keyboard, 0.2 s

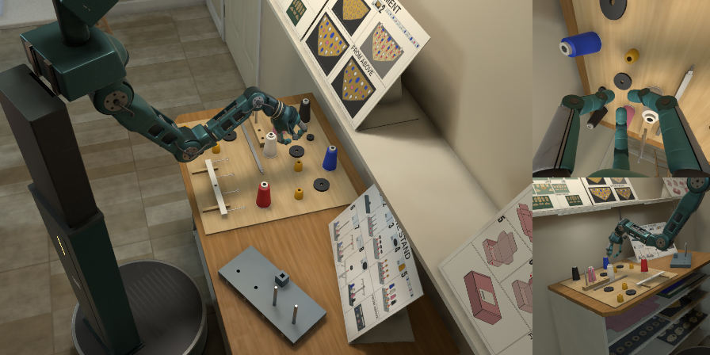R 138 1289 1377, 29 92 26, -95 24 19, 24, tips 0 -20 152, 17 10 152, -18 10 153. Base. Camera 1440, 3 74 67, 100 -4 0

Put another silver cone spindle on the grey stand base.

> a15 r1 w37 k4 q7 j3
